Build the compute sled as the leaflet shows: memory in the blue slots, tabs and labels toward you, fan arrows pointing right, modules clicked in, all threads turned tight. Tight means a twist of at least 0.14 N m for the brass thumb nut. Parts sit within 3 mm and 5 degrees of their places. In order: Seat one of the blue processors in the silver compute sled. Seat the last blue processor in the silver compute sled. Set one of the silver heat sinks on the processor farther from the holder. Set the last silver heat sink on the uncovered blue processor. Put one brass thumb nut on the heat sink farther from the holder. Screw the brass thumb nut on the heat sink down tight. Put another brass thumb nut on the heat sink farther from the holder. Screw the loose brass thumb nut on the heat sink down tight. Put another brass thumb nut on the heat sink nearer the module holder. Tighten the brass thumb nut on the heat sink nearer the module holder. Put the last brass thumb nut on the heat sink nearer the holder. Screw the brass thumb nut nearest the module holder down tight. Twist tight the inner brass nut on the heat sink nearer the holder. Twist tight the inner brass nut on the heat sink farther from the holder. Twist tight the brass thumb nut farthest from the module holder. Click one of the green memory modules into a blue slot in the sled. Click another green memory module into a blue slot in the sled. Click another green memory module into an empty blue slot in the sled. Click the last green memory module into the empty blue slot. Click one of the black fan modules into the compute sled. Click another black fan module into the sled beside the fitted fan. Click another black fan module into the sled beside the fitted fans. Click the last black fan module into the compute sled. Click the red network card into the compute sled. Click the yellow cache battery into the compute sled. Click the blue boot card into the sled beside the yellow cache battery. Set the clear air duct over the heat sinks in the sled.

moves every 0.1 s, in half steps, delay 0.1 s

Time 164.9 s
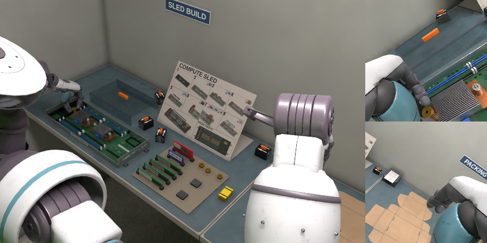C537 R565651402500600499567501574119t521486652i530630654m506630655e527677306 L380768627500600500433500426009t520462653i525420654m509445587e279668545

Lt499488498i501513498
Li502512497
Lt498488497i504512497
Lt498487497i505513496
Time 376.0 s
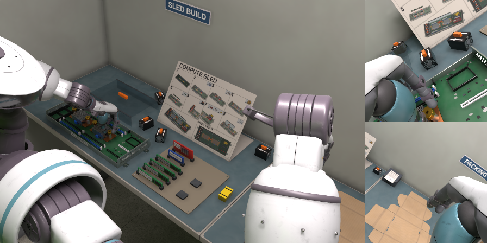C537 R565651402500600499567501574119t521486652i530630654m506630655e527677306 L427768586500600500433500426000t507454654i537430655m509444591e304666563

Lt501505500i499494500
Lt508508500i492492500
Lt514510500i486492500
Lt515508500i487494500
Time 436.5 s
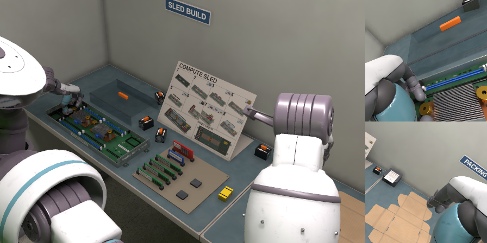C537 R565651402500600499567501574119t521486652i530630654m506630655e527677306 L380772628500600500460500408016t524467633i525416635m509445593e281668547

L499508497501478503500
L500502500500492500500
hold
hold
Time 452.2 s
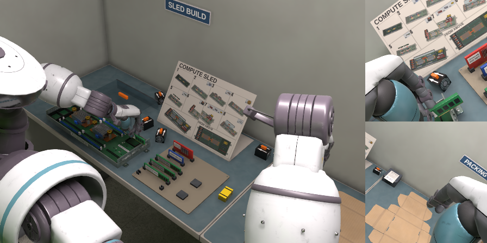C537 R565651402499600499567501574119t521486652i530630654m506630655e527677306 L453759574509599510434513426000t522452653i534432654m510432654e322674570

L442500584e441488478
L439498585e442486476
L435502580497500501500
L433498579
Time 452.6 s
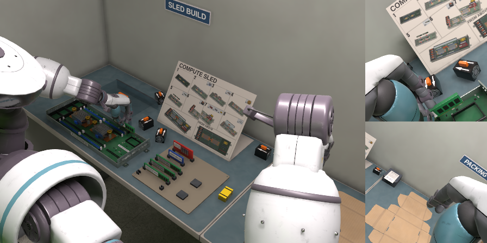C537 R565651402499600499567501574119t521486652i530630654m506630655e527677306 L441759593508599509434512426000t522452653i534432654m510432654e309671565

L428500576
L426500573
L426500573499498502500
L426500573
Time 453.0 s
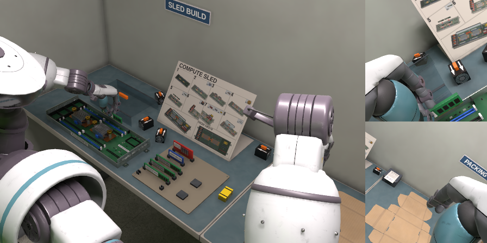C537 R565651402499600499567501574119t521486652i530630654m506630655e527677306 L425759609508599508434511426000t522452653i534432654m510432654e298669560

L427502571e470492480
L426508568499500502500e475492483
L434520561e484494491
L446534550e493502496
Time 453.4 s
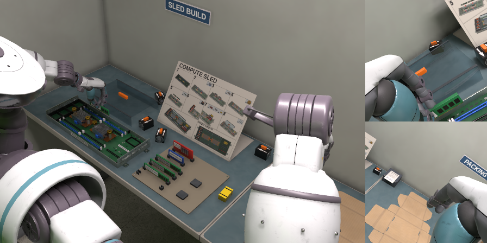C537 R565651402500600499567501574119t521486652i530630654m506630655e526676306 L409759625506600507434509426000t522452653i534432654m510432654e291668555

L471534530
L490526513
L497522501
hold
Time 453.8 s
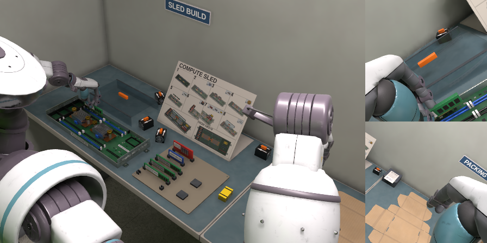C537 R565651402500600499567501574119t521486652i530630654m506630655e527677306 L401767632506600506434509426000t522452653i534432654m510432654e291669555

hold
hold
hold
hold
L500502500
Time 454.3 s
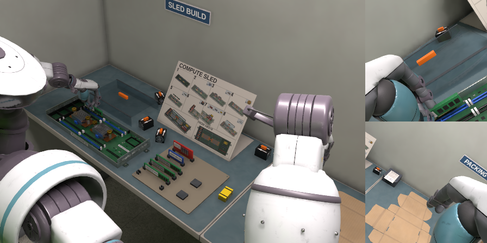C537 R565651402500600499567501574119t521486652i530630654m506630655e527677306 L402767632506600507434509426000t522452653i534432654m510432654e291669555

L500508500501502498500
L500512500505502496500
L498512499
L498510499t504471488i497514494
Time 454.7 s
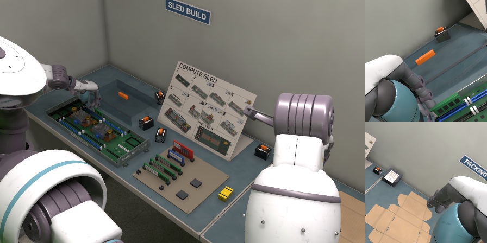C537 R565651402500600499567501574119t521486652i530630654m506630655e527677306 L402769632508599509433512426000t522452653i534432654m510432654e291669555

L500510500
L501510498
L500508500
L500506500
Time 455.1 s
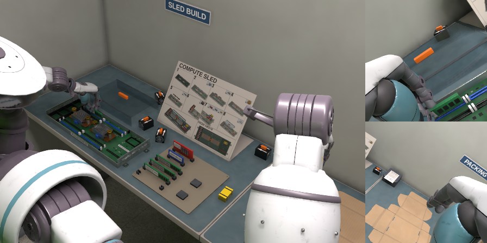C537 R565651402500600499567501574119t521486652i530630654m506630655e527677306 L402772632508599509433512426000t522452653i534432654m510432654e291670555

L500506500
L500508500
L500508500
L498508499
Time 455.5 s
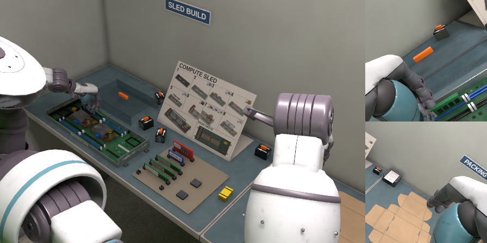C537 R565651402500600499567501574119t521486652i530630654m506630655e527677306 L402772632508599509433512426000t522452653i534432654m510432654e292670556

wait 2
L500514500
L500518500
L498522499
L498526499
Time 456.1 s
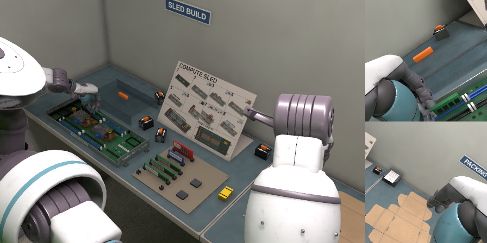C537 R565651401500600499567501574119t521486652i530630654m506630655e527677306 L402772632508599509434512426000t522452653i534432654m510432654e292671556

L498530499
L498534499
L497538501
L498540499
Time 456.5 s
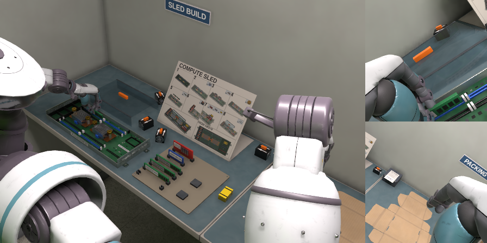C537 R565651401499600499567501574119t521486652i530630654m506630655e527677306 L402773632509599510434513426000t521452653i534432654m510432654e292671556

L498542499
hold
hold
L500530500
L500522500
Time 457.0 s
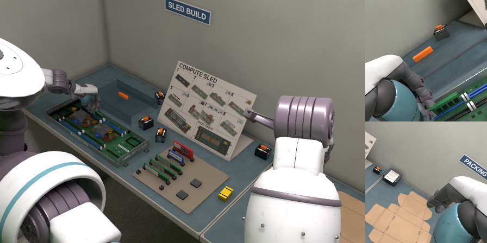C537 R565651401499600499567501574119t521486652i530630654m506630655e527677306 L402773632509599510434513426000t521451653i534431654m510431654e292671556

L500512500
L500504500
L500502500
hold
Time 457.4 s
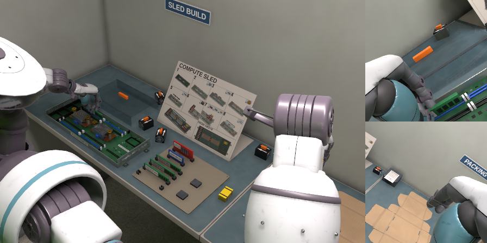C537 R565651402500600499567501574119t521486652i530630654m506630655e527677306 L402773632508599509433512426000t521451653i534431654m510431654e292671556

hold
hold
L500502500
L500500500
hold
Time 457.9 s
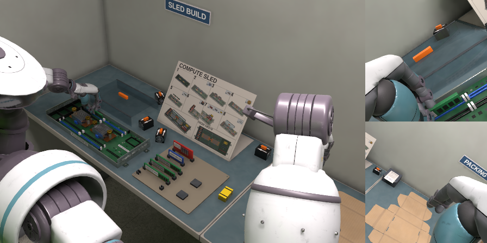C537 R565651402500600499567501574119t521486652i530630654m506630655e527677306 L402773632508599509433512426000t522452653i534431654m510431654e292671556

hold
L500502500t501485495i498507498m499507497
L500504500t500499500i500501500m500501500
Lt500501500i500499500m500499500
hold
L498502499t500500499i500499499m500499499
L500496500t500501500i500499500m500499500
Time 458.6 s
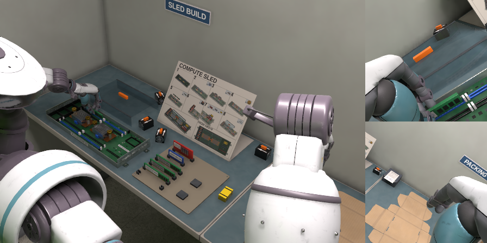C537 R565651402500600499567501574119t521486652i530630654m506630655e527677306 L402773632508599509433512426004t521454653i534430655m510430655e292671556

L500486500t500504500i500495500m500495500
L502474497t500505500
L513460482i500497500m499497500
L527454465t500502500
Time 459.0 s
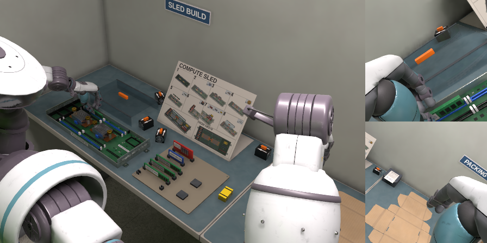C537 R565651402500600499567501574119t521486652i530630654m506630655e527677306 L402769632508599509433512426011t521457653i534426655m510426655e290670555

L544464444
L555482428e508492507
L562494420500500500500
L562496420501500498500i499501500
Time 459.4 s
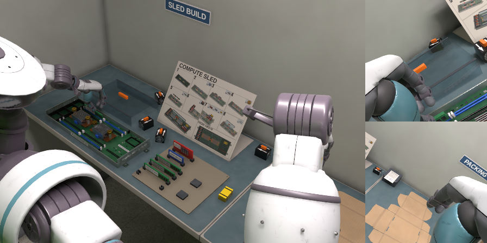C537 R565651402500600499567501574119t521486652i530630654m506630655e527677306 L410762621508599509434512426014t521459653i534425655m509425655e290669555

L561500418
L561500418
L563498419
L562500420500500500500
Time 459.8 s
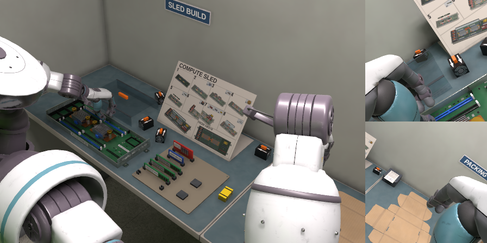C537 R565651402500600499567501574119t521486652i530630654m506630655e527677306 L424761603509599510434513426013t521459653i533426655m509425655e295670558

L562500420e549506526
L563500419e553504528
L563498419501502498500e560508528
L561502418
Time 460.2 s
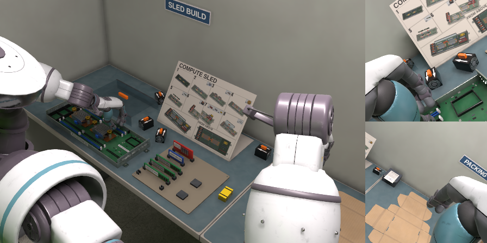C537 R565651402500600499567501574119t521486652i530630654m506630655e527676306 L439760583509599510434514426013t521459653i533426655m509425655e309672565

L560498419
L560498419500500500500e577516526
L562498420e586514527
L563498419502500501500e590518524
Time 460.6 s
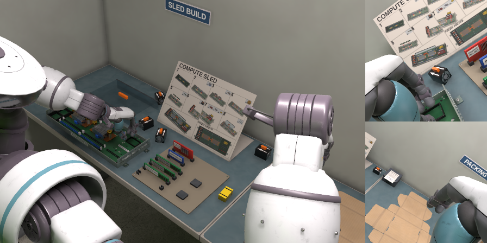C537 R565651402500600499567501574119t521486652i530630654m506630655e527676306 L453760566510599511434515426013t521459653i533426655m509425655e325676571

L561500418e595522520
L562498420501500498500e599518516
L560502419e601522512
L560504419e604526507
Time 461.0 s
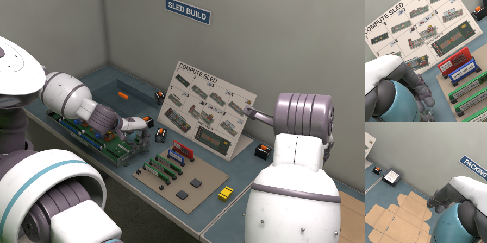C537 R565651402500600499567501574119t521486652i530630654m506630655e527676306 L464760550510599512434515426013t521459653i533426655m509425655e341679574

L555514428e597530501
L546524441502500501500e584532495
L529526461e554526494
L513528482e525520496
